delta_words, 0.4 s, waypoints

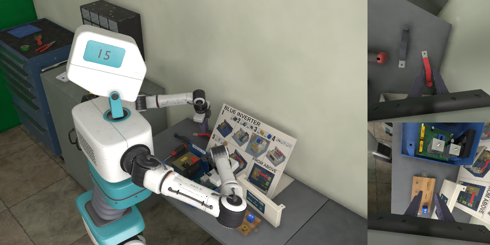R 153 1179 1140, 20 97 14, 70 -24 67, 42. L 70 1222 1667, 12 95 29, 36 -31 88, 29. Base. Camera 1285, -2 58 82, 100 4 0

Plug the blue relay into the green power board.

R right 83 down 35 near 65 tipnear 8 tipleft 11 L right 0 B500500500
